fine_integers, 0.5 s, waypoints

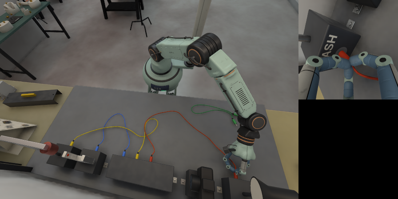R 581 423 42, 75 -7 -66, -65 7 -75, 0, tips 0 -4 130, 10 5 134, -9 6 133. Base. Camera 683 114 753, -52 -18 -84, -18 98 -9
58137,42295,4161,-16331,18131,-8104,45,0,-373,12971,954,474,13421,-853,575,13284,0,0,0

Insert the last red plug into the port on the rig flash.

58435,42243,4002,-16370,18099,-8092,1175,0,795,11954,-1487,-886,11046,1515,-898,11024,19,27,-7
